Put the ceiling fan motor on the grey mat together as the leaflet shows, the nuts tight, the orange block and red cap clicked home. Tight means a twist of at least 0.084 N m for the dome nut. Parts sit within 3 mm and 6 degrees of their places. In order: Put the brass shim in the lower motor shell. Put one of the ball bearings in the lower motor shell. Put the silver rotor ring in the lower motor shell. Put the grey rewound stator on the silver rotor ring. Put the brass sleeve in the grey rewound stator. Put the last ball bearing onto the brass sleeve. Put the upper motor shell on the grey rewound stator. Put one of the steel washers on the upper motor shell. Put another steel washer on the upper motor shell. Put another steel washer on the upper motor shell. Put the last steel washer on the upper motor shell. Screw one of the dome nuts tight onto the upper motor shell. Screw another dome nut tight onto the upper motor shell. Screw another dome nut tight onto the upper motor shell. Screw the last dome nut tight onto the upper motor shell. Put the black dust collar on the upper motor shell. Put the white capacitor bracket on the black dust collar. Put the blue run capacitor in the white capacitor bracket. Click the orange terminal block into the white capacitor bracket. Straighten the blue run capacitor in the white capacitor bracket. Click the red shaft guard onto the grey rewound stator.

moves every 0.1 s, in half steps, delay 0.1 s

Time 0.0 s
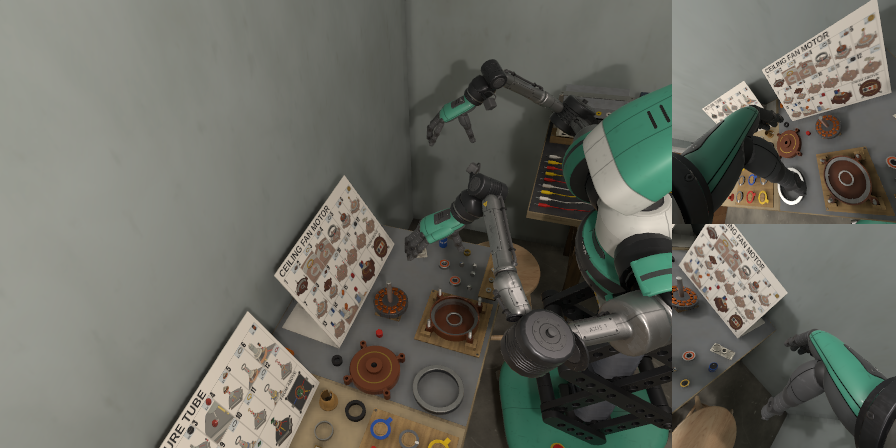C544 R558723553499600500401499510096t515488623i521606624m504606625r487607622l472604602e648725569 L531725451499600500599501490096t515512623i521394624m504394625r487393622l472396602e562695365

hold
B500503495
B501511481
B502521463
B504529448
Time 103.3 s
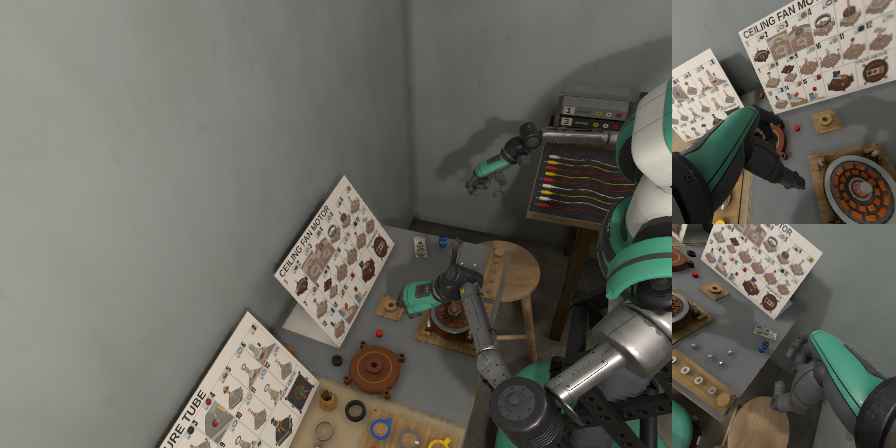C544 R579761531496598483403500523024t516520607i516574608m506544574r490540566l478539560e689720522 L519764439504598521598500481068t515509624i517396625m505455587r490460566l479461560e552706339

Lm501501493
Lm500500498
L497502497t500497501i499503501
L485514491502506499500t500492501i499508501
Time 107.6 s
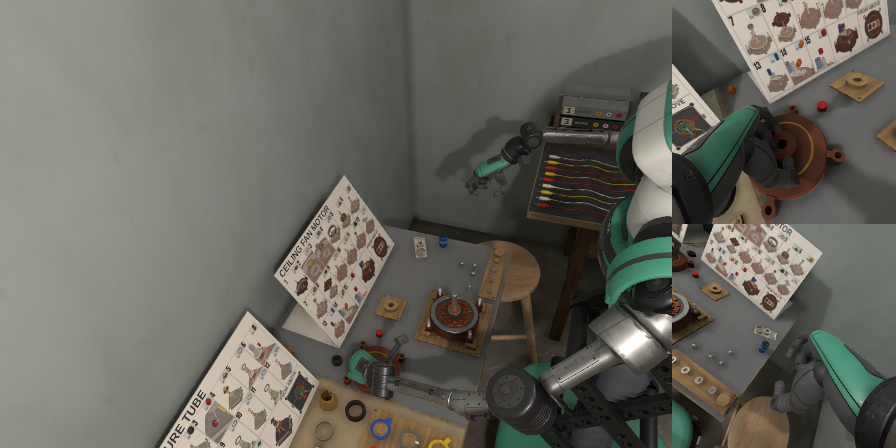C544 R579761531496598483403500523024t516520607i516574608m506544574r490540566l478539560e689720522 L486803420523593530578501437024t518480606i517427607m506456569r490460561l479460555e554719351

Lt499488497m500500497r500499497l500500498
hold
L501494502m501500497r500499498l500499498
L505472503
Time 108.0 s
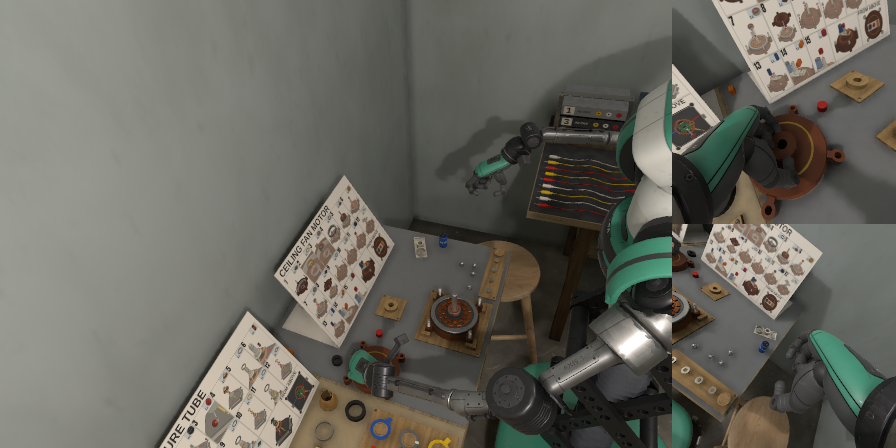C544 R579761531496598483403500523024t516520607i516574608m506544574r490540566l478539560e689720522 L486803420523593529578500437024t518480606i517426607m506456566r490459558l479460553e554718351

L519450511500500500500
L542436517m500499498r499499499l500499499e489442445
L566434524500498500500t502487496i501513495
L575436527
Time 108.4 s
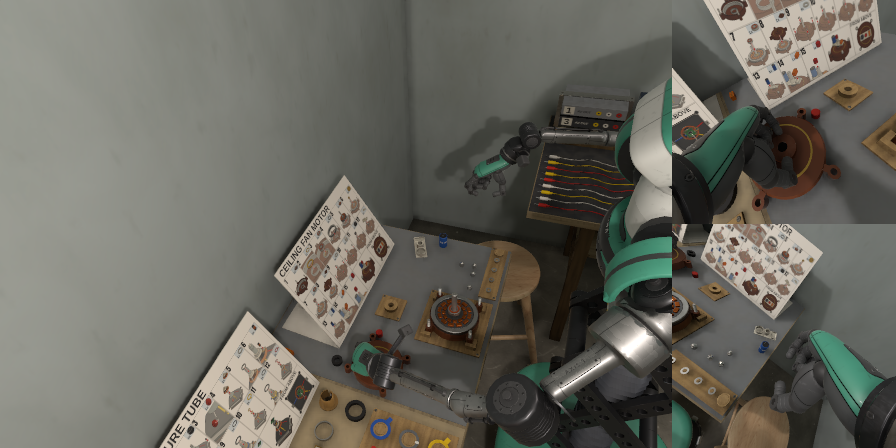C544 R579761531496598483403500523024t516520607i516574608m506544574r490540566l478539560e689720522 L492793423523593529578500438023t515480607i517427608m507455563r490458557l478459551e552708340

L578440530i502513495r500499499
L578440533
L578440533502498499500
L578440533
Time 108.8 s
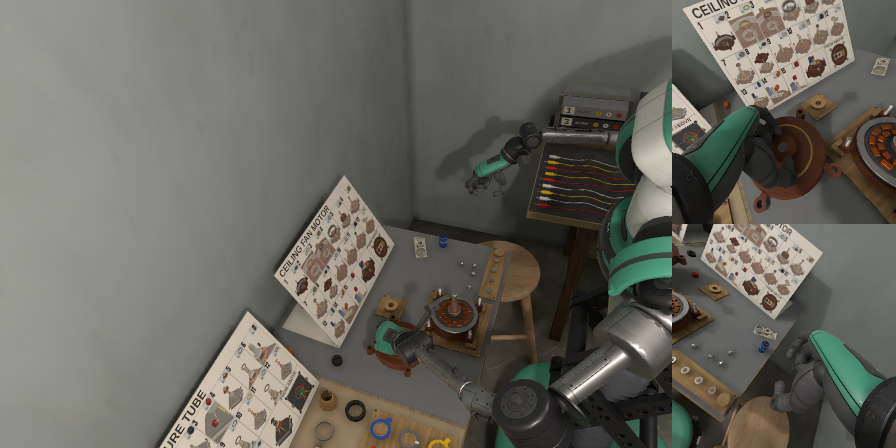C544 R579761531496598483403500523024t516520607i516574608m506544574r490540566l478539560e689720522 L507783429523593529579500438024t516480607i517428608m507455562r490458556l478459551e552701334

L578440533
L576442531
L564454525500498500500
L549476520
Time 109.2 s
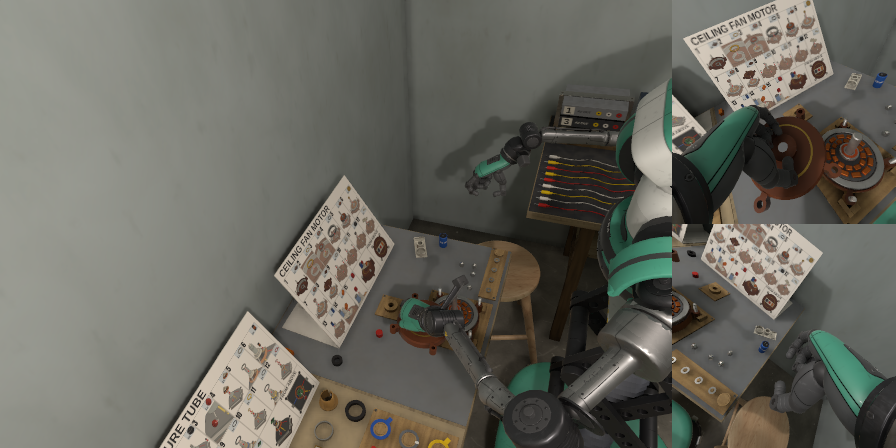C544 R579761531496598483403500523024t516520607i516574608m506544574r490540566l478539560e689720522 L523771435522593530579501439024t516480607i517428608m507455562r490458556l478459551e555699329

L530492512
L512500506
L504502502
hold
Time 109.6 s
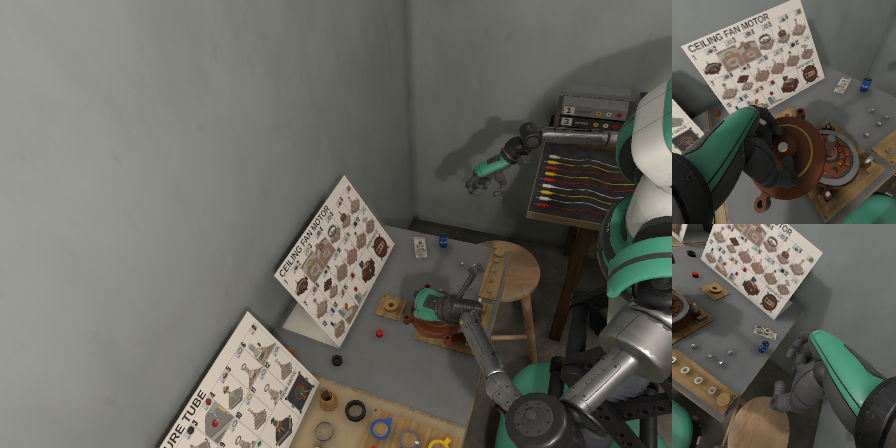C544 R579761531496598483403500523024t516520607i516574608m506544574r490540566l478539560e689720522 L531768438522593530580501440024t516480607i517428608m507455562r490458556l478459551e556700329

hold
hold
hold
hold
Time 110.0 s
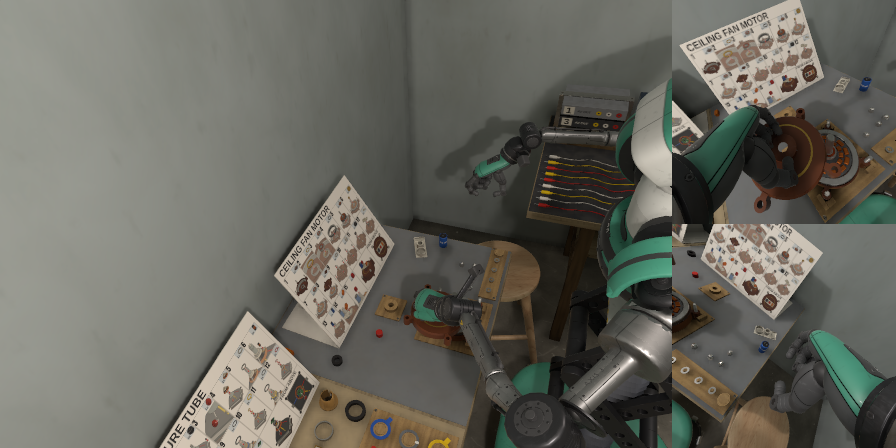C544 R579761531496598483403500523024t516520607i516574608m506544574r490540566l478539560e689720522 L531769439522593530580500440024t516480607i517428608m507455562r490458556l478459551e556701329

L501490504500494497500
L505484509499488496500
L514482517499486496500
L521488527499488496500
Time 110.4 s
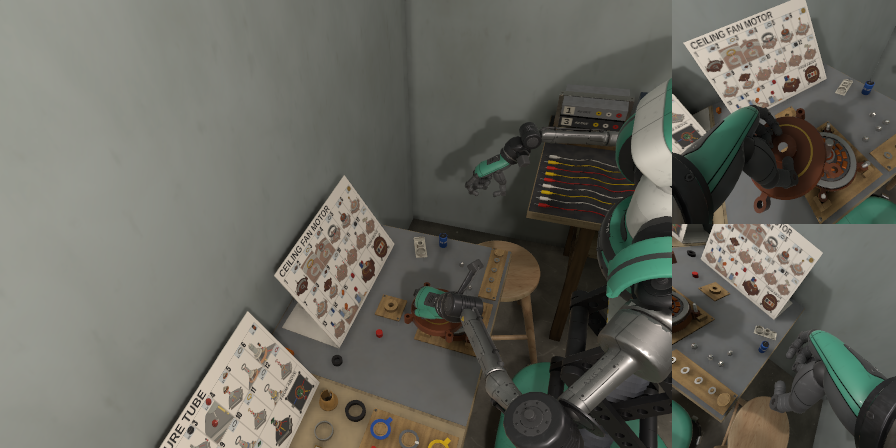C544 R579761531496598483403500523024t516520607i516574608m506544574r490540566l478539560e689720522 L531767440523592531583498444024t516480607i517428608m507455562r490458556l478459551e555701330

L528492534500490497500
L534496536500490497500
L534496536500490497500
L533496538500492497500e489518534
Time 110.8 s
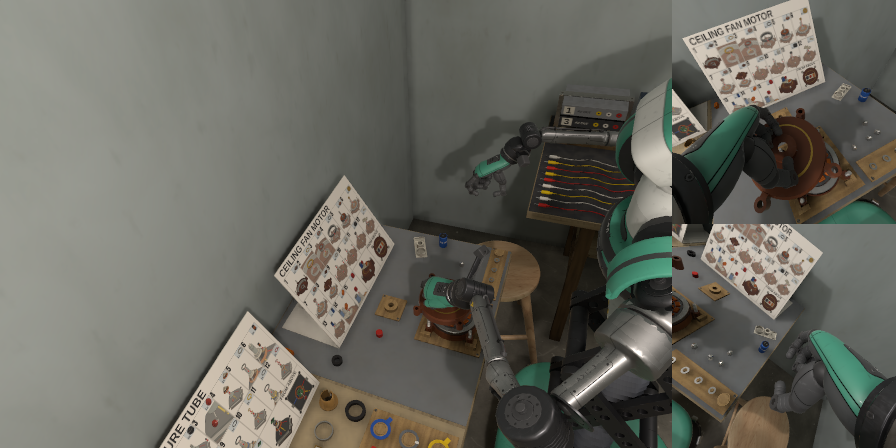C544 R579761531496598483403500523024t516520607i516574608m506544574r490540566l478539560e689720522 L538766447522592533587496451024t516480607i517428608m507455562r490458556l478459551e554705334

L533500535500492497500e489516534
L528504529500494497500
L517514517500496497500
L507524505
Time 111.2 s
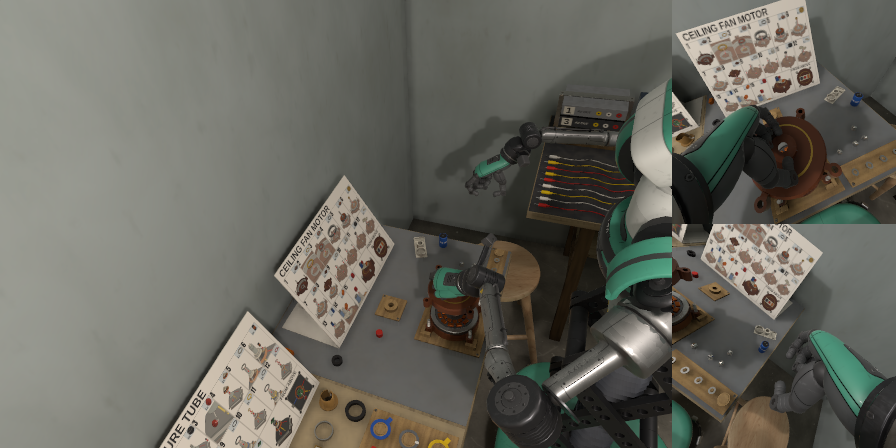C544 R579761531496598483403500523024t516520607i516574608m506544574r490540566l478539560e689720522 L544767454523591534589494456024t516480607i517428608m507455562r490458556l478459551e552709341

L502528499
L502526499
L502514499
hold
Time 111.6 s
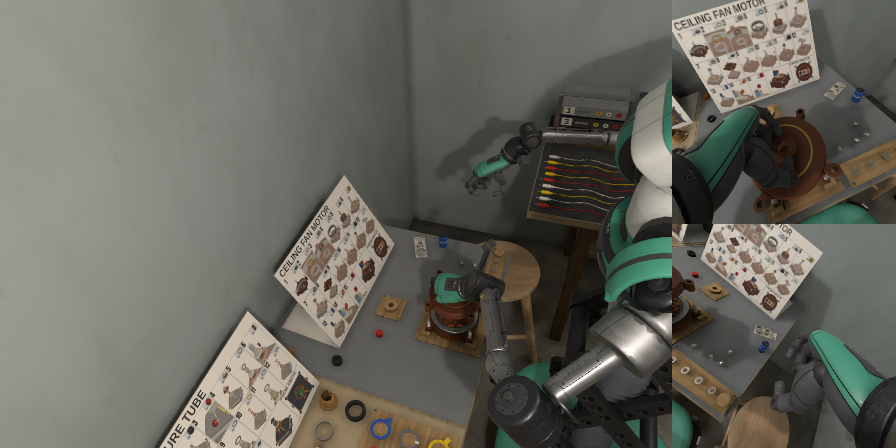C544 R579761531496599483403500523024t516520607i516574608m506544574r490540566l478539560e689720522 L544773455523591535590494456024t516480607i517428608m507455562r490458556l478459551e553712343

hold
Lt502487495
hold
hold
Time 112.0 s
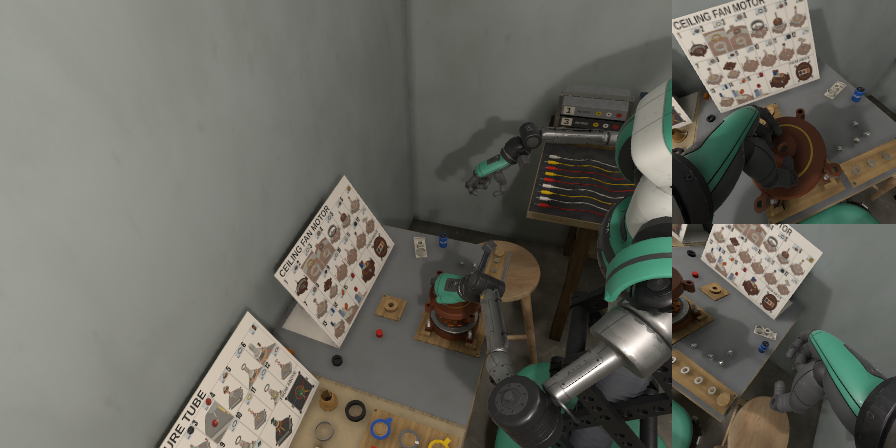C544 R579761531496598483403500523024t516520607i516574608m506544574r490540566l478539560e689720522 L544773455523591535590494456024t517480607i517427608m507455562r490458556l478459551e553713343

L500500500
L500504500
L500508500
L500508500
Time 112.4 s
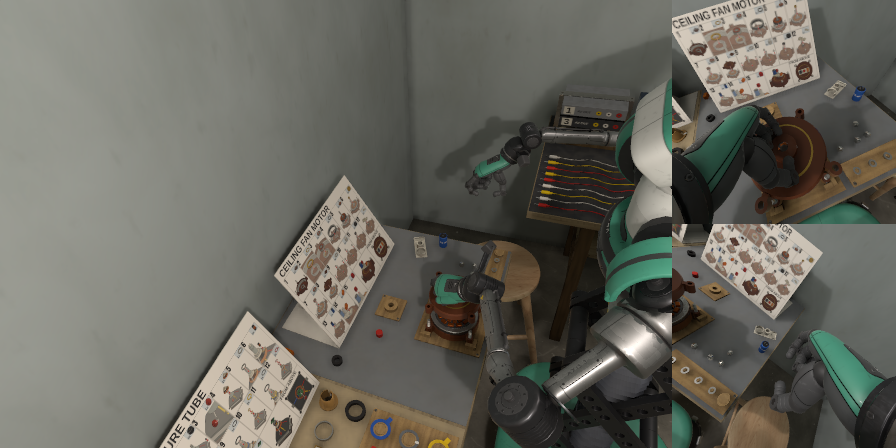C544 R579761531496598483403500523024t516520607i516574608m506544574r490540566l478539560e689720522 L544774455523591535590494456024t518480607i517427608m507455562r490458556l478459551e554713343

L500508500
L500508500
L502508499
L502508499
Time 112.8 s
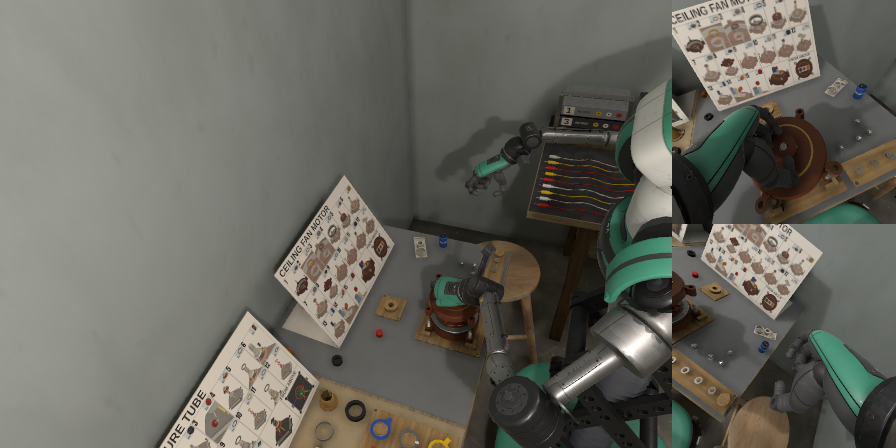C544 R579761531496598483403500523024t516520607i516574608m506544574r490540566l478539560e689720522 L544777455523591535590494456024t518480607i517427608m507455562r490458556l478459551e554714343

L502508499
L500508500
L500508500
L502508499
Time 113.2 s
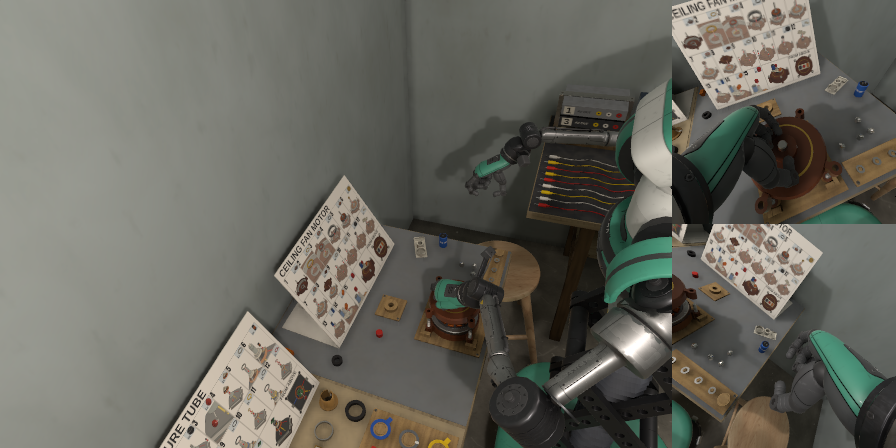C544 R579761531496598483403500523024t516520607i516574608m506544574r490540566l478539560e689720522 L544779455523591535590494456024t518480607i517427608m507455562r490458556l478459551e555715344

L502508499
L502508499
L502508499
L502508499
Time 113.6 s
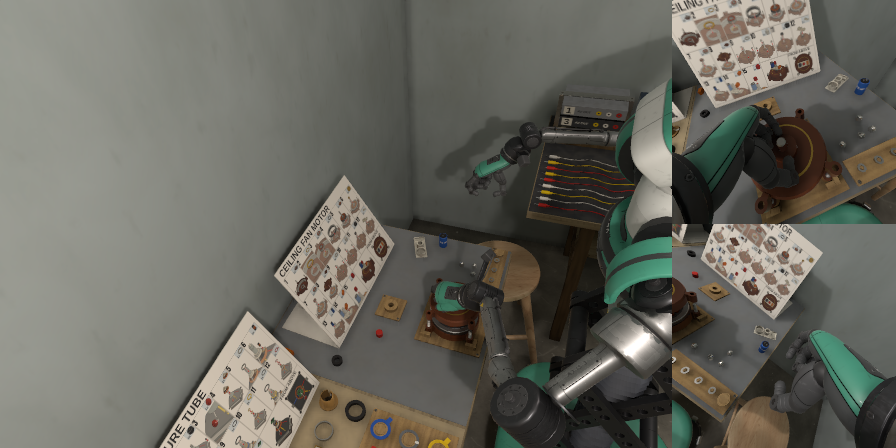C544 R579761531496598483403500523024t516520607i516574608m506544574r490540566l478539560e689720522 L544782455523591535590494456023t518480607i517427608m507455562r490458556l478459551e555716344

L500508500
L500508500e498498504
L499508498
L499508498
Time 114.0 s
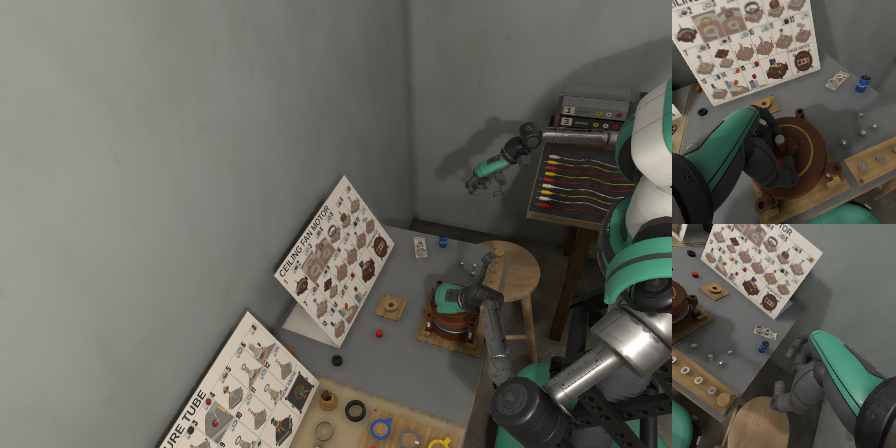C544 R579761531496598483403500523024t516520607i516574608m506544574r490540566l478539560e689720522 L544784455523591535590494456023t518480607i517427608m507455562r490458556l478459551e555717344

L502510499
L502508499
L502508499
L500508500
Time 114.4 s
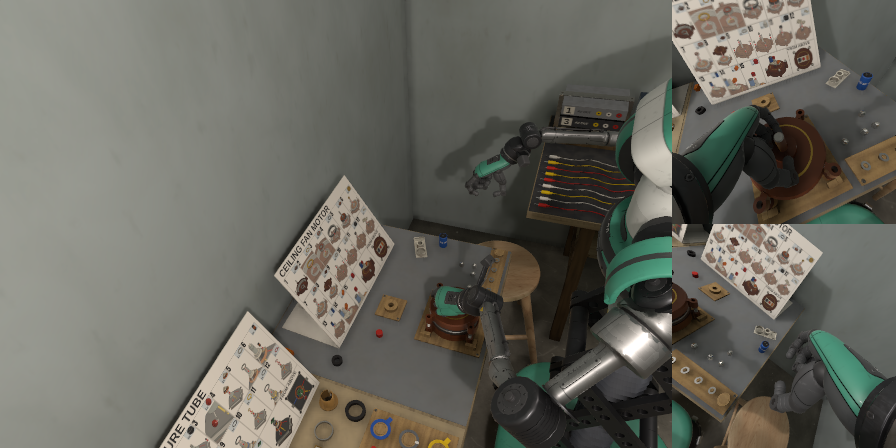C544 R579761531496598483403500523024t516520607i516574608m506544574r490540566l478539560e689720522 L544786455523591535590494456023t517480607i517427608m507455562r490458556l478459551e556718345

L500508500
L502508499
L502508499
L500508500
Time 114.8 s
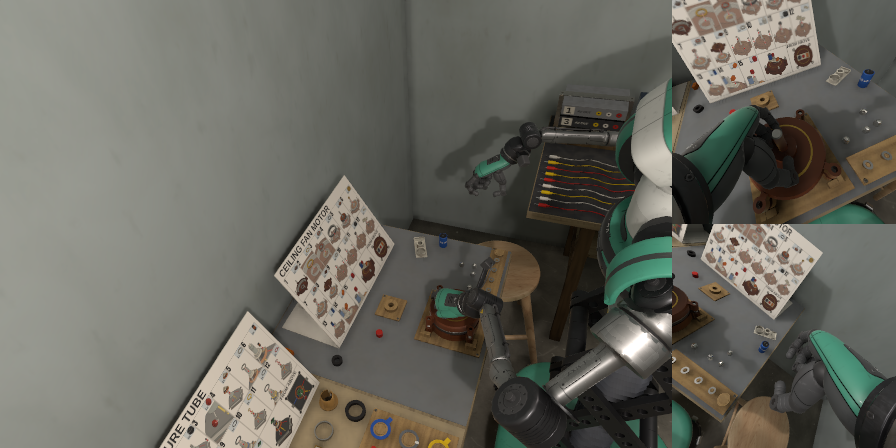C544 R579761531496598483403500523024t516520607i516574608m506544574r490540566l478539560e689720522 L544789455523591535590494456023t517480607i517427608m507455562r490458556l478459551e556719345

L499508498
L502510499
L502510499
L500508500
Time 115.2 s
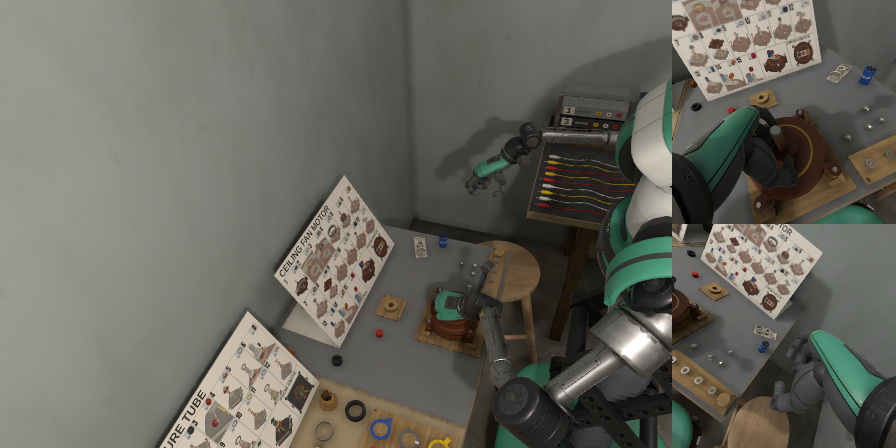C544 R579761531496598483403500523024t516520607i516574608m506544574r490540566l478539560e689720522 L544791455523591535590494456023t517479607i517427608m507455562r490458556l478459551e557720346

L500508500
L502510499
L500496500
L500496500
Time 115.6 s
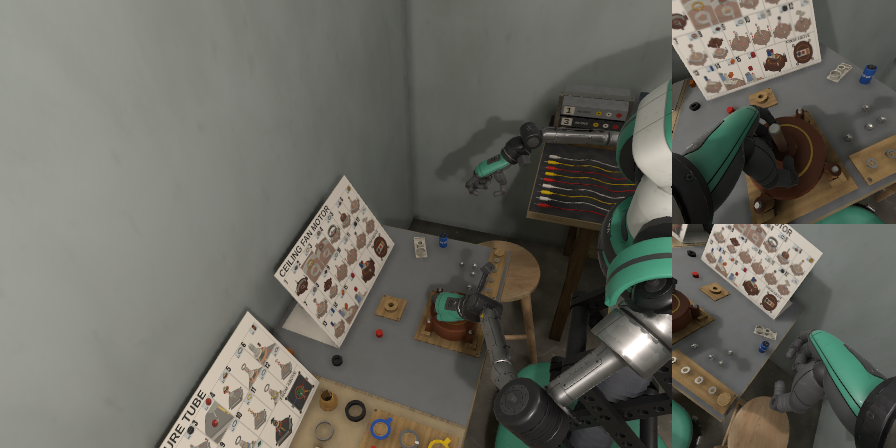C544 R579761531496599483403500523024t516520607i516574608m506544574r490540566l478539560e689720522 L544792455523591535590495456024t517480607i517427607m507455562r490458556l478459551e557721346

hold
hold
hold
hold
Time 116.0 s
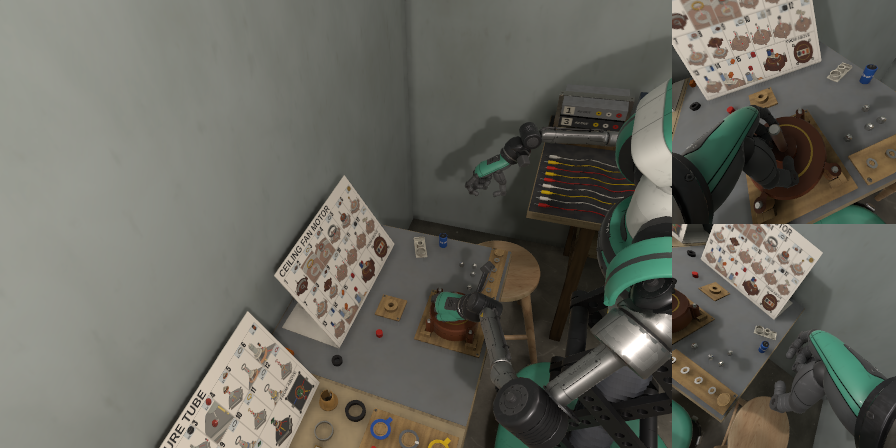C544 R579761531496598483403500523024t516520607i516574608m506544574r490540566l478539560e689720522 L544792455523591535590494456024t517480607i517428608m507455562r490458556l478459551e557720346

R497512480503494500500t500503500i500497500 Lt501490497i501509497
R493528457504486499500t501506500i501495500 Lt500497499i500503499
R493540437506478501500i501495500 Lt500501500i500499500
R491548422506474501500i501496500 L499496496t500502500
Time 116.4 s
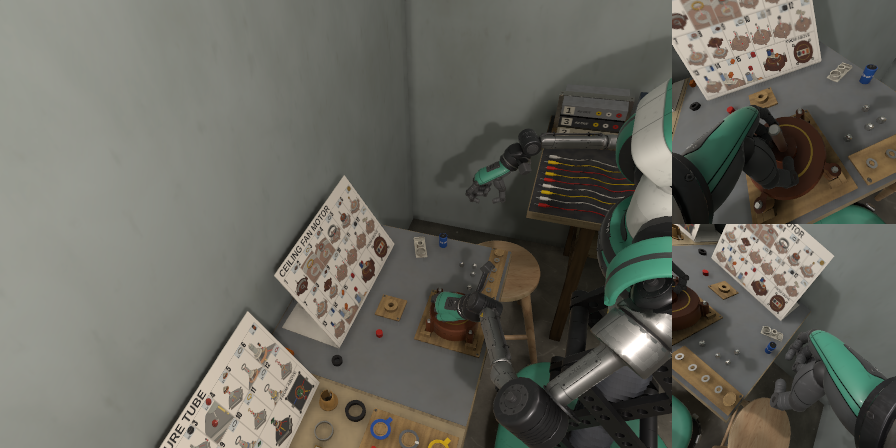C544 R578765525497599485401500516018t517523607i517570608m506544574r490540566l478539560e688721522 L544792455523591535590494456024t517480607i517428608m507455562r490458556l478459551e557720346

R491554415507472499500 L493484482t500502500i500497500
R488554415507472499500t500501500 L485470466498502501500t499505500i499494500m500501503r500501502l500501501
R488552415508472501500t500498499i500499499 L475464446495510504500t499505501i499494501m500502507r500501504l500501503
R489552416508472501500t500502499i501494498m500500499r500500499l500500499 L468464428494518505500t499503501m500502507r500503505l501503504
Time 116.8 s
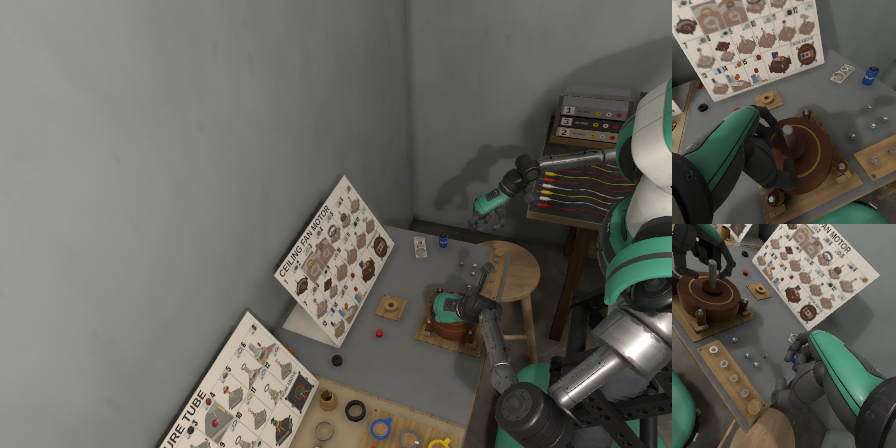C544 R576776508500600490400500496014t517526607i518567608m506544574r490540566l478539560e685725520 L542788450523591534589495455030t516484607i516423608m507456564r490458557l478459552e557718342

R491552415507472502500t500501500i500499500m500500501r500500501l501500500 L465464418494522505500m500500507r500501506l501501505
R491554415507472502500t500503499i500497499m499500500r500501500 L464462414495522507500t500499500i500501500m499499506r500500506l501501506e506428437
R490552418507474502500t500501500i499503501m500500501r500500501 L464464414495522507500t500499499i500501499r500500502l500500503
R490550423507474502500 L464464414494520505500m500500502r500500502l500500502
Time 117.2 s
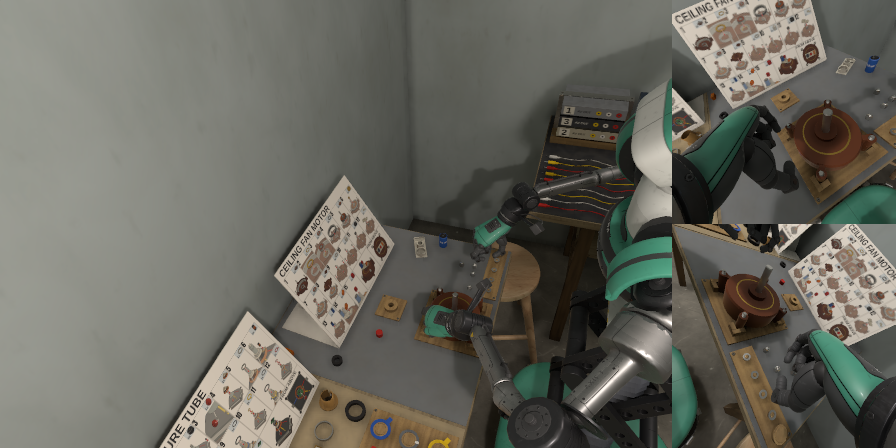C544 R574788490501600497403500475011t517528606i518564607m506543574r490540566l479539559e680732515 L535780432522594526581497442032t516485608i516421608m506456573r490460565l479461558e557704329

R495548443504480502500t500499501 L464464414492522506500
R497540464501488502500 L462464415493522508500
R499526486501496502500 L464464416495522507500r500500501
R500512497 L465464415495522507500
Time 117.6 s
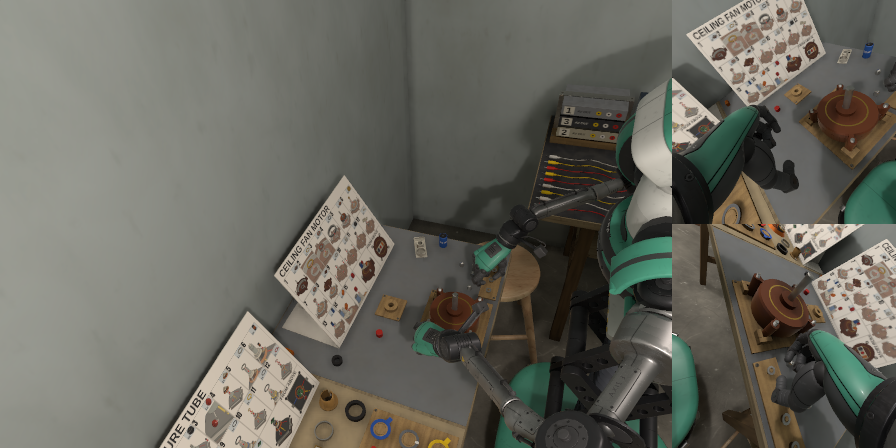C544 R572798479500600500407500463013t517527606i517567608m506544574r490540566l479539560e676737510 L527772413521596519572498430031t516485607i516422608m506456575r490460566l478461559e563692317

L465464415496522508500
R500500500 L465466415496522508500
R500500500 L469468420495522507500
L471470429495520507500
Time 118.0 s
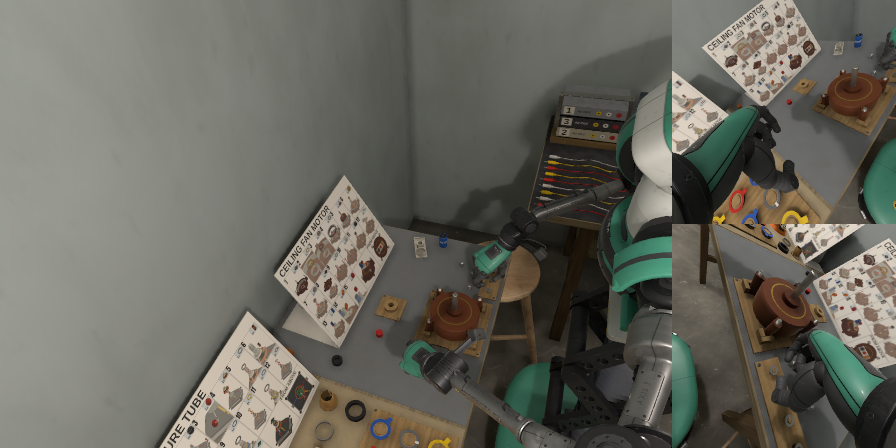C544 R572799479500600500407500463013t517527607i517567608m506544574r490540566l479539560e676738509 L520765394517598513560500420031t516485607i516422608m506456575r490460566l478461559e571685309

L477476446497514505500
L485484466498510504500
L495494484
L499498496
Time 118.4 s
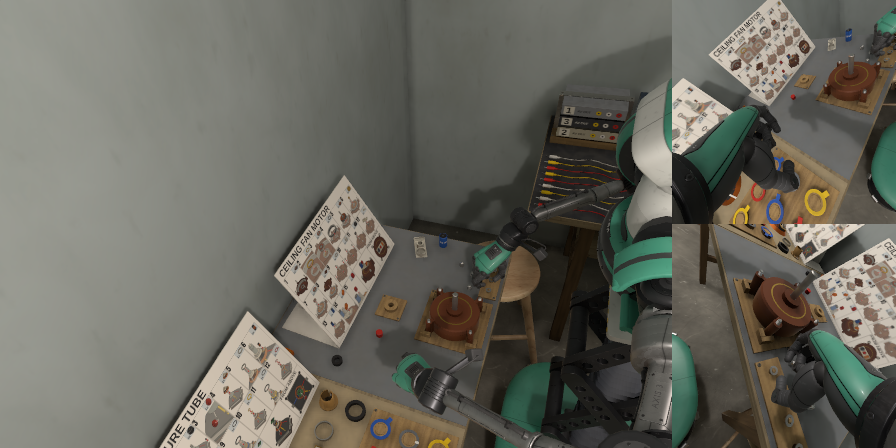C544 R572799479500600500407500463013t517527607i517567608m506544574r490540566l479539560e676738509 L515760384514599509552500415031t516485607i516422608m506456575r490460566l478461559e576683306

L500500500
hold
R500502500t500503500i500497500
R499514496t500502499i500498499m500500499r500500499
R499526493t500503499i500498499m500500497r500500497l500500498
R501528494t500499500m499500500r500501500l499500500
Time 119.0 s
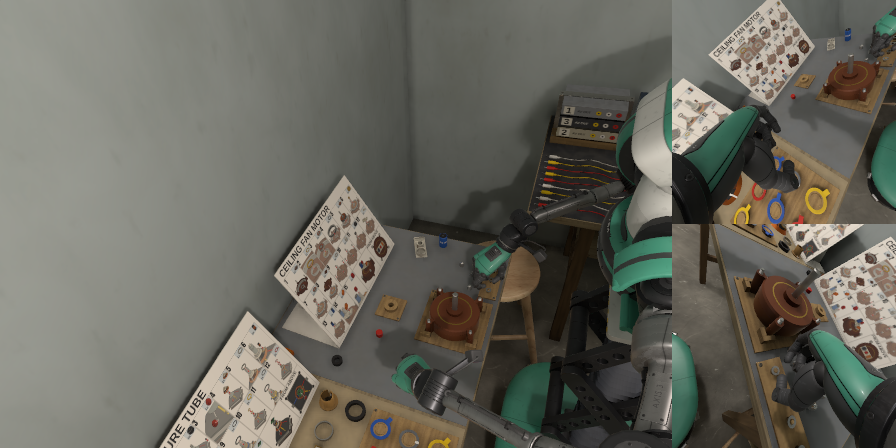C544 R572801478500600500407500463010t517529606i518565607m507544574r490540566l479539559e676738509 L515760384514599509552500415031t516485607i516422608m506456575r490460566l478461559e576683305

R500526497t500501500i500498500m500500499r500501499l500500499
R500514500m500500498r500501498l500500498
R500504500t500501500m500500501r500500501l501500501
R500500500t500501500i500499500r500499501l500500501
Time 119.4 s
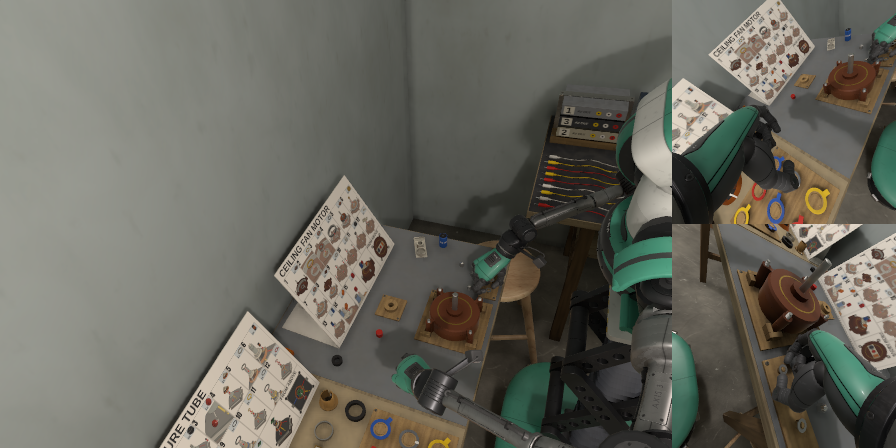C544 R572805478500600500407500463008t517530606i518563607m506543572r490541564l479539558e675740507 L515760384515599509552500415031t516485607i516422608m506456575r490460566l478461559e576683305

Rt500502500i500498500m500500499r500500499l500500499
Rt500504500i500496500m500500501r500500501l500500501
Rt500504500i500496500
Ri500496500
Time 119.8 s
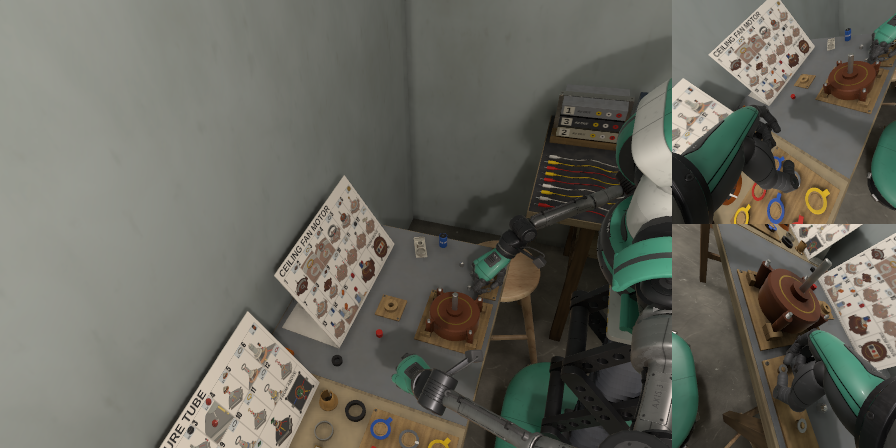C544 R572805478500600500407500463003t517533606i518560608m506543573r490540566l479539559e675740507 L515760384515599509552500415031t516485607i516422608m506456575r490460566l478461559e576683305

Rt500498500i500499500
Rt501500499i501498499m500501499r500500498l500500498
Rm500500497r500500497
Rt500502499i500498499m500500497r500500497l501500497
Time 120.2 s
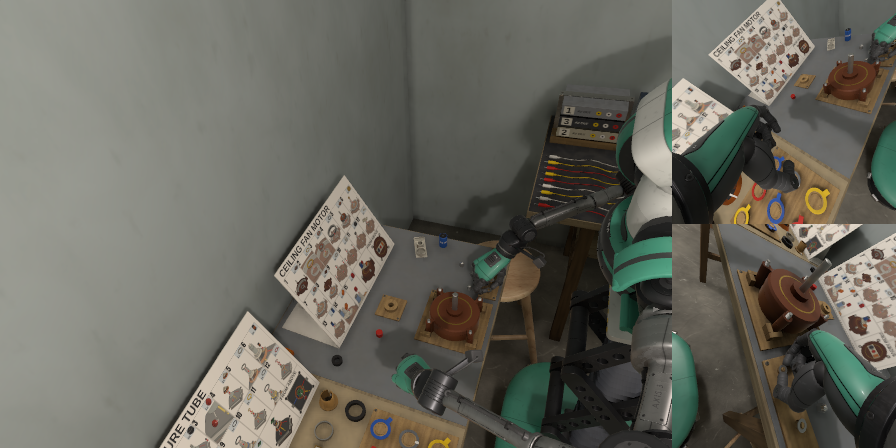C544 R572805478500600500407500463004t518533606i519559608m506543573r490540565l479539559e675740507 L515761384515599509552500415031t516485607i516422608m506456575r490460566l478461559e576683305

Rm500500497r500500497
Rm500500497l500501498
Rr500501498
R500496500l500501499
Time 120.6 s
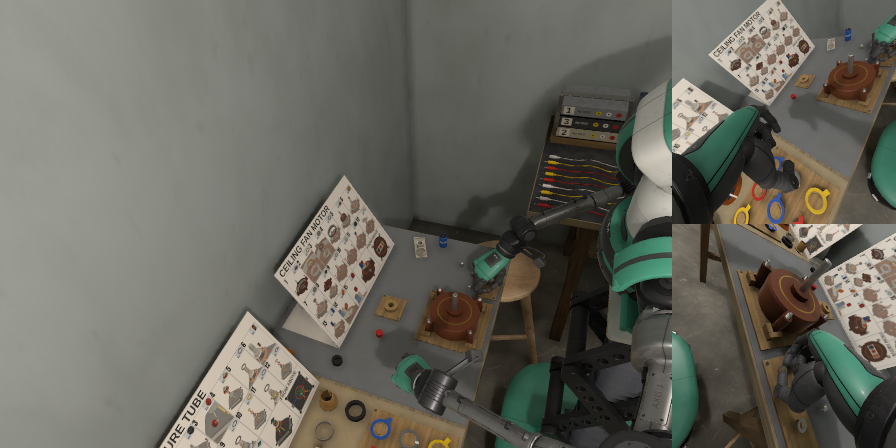C544 R572805478500600500407500463003t518533606i518559608m506543569r490540562l479540556e675740507 L515760384514599509552500415031t516485607i516422608m506456575r490460566l478461559e576683305

R494476499
R484454500
R455442498
R427442495
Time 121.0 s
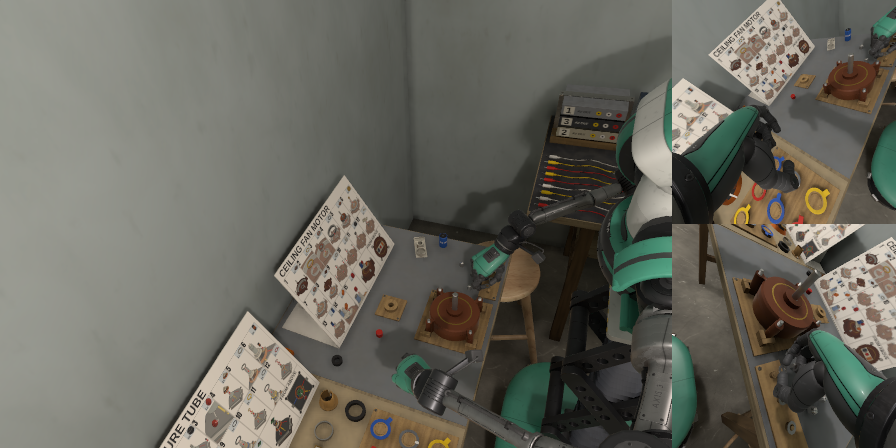C544 R570799478500600500407500463003t518533606i518559608m506543568r490541561l479540555e674739508 L516760384514599509552500415031t516485607i516422608m506456575r490460566l478461559e576683305

R407448493
R400458493
R396472491
R398486492
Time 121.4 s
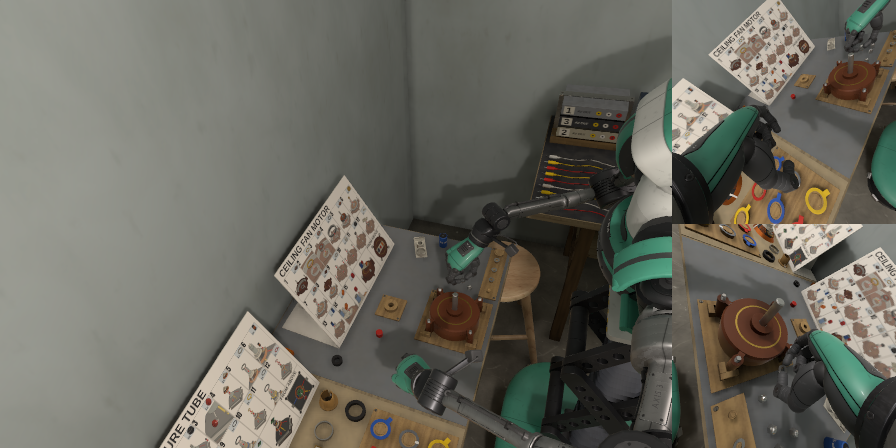C544 R550788476500600500407500463003t518533606i518559608m506543568r490541561l479540555e657743506 L515761384514599509552500415031t516485607i516422608m506456575r490460566l478461559e576683305

R420504493
R443514497
R472516497
R492510499
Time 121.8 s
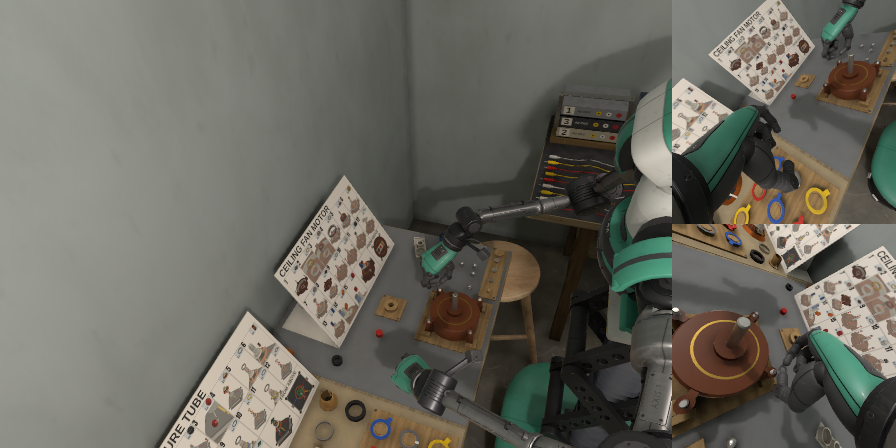C544 R534789474500600500407500463003t518533606i518559608m506543568r490541561l479540555e640743501 L515761384515599509552500415031t516485607i516422608m506456575r490460566l478461559e576683305

hold
hold
hold
hold
hold
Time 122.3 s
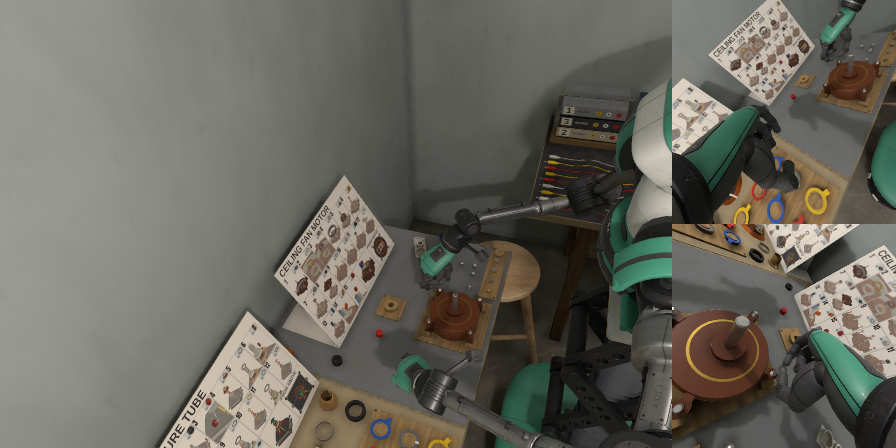C544 R534790474500600500407500463003t518533606i518559608m506543568r490541561l479540555e639743501 L515761384515599509552500415031t516485607i516422608m506456575r490460566l478461559e576683305

R503500500
R506502498499500498500
R507504497500500497500
R509504495500500497500
R507504497
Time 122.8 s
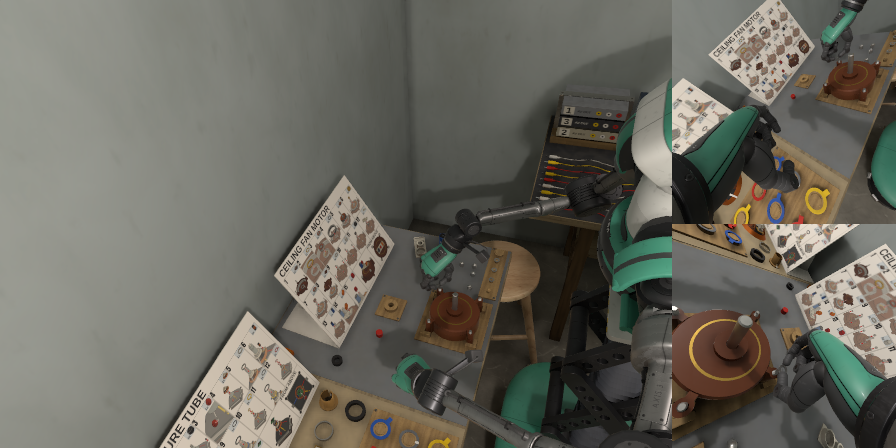C544 R535791474501600500407501463003t518533606i518559608m506543568r490541561l479540555e639743501 L515760384515599509552500415031t516485607i516422608m506456575r490460566l478461559e576683305

R504508499
R503512500
R502512499
R500510500
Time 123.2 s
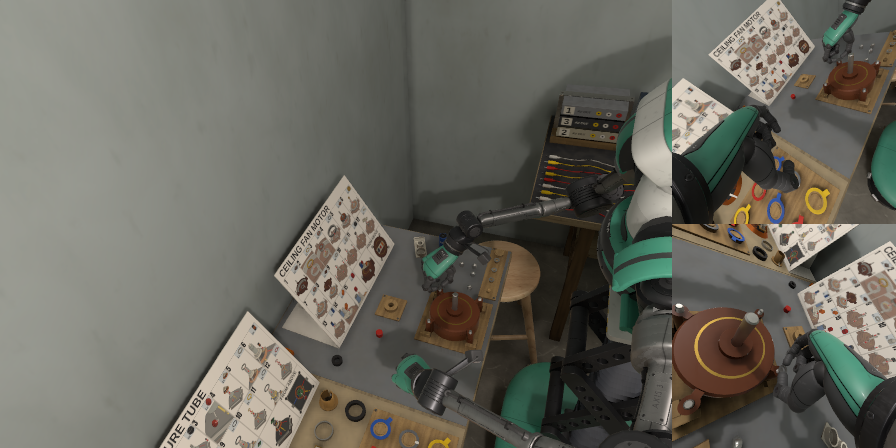C544 R536792474501600500407501463003t518533606i518559608m506543568r490541561l479540555e640743500 L515760384515599509552500415031t516485607i516422608m506456575r490460566l478461559e576683305

R500496500m500501500
Ri500498500
hold
Rt500502499
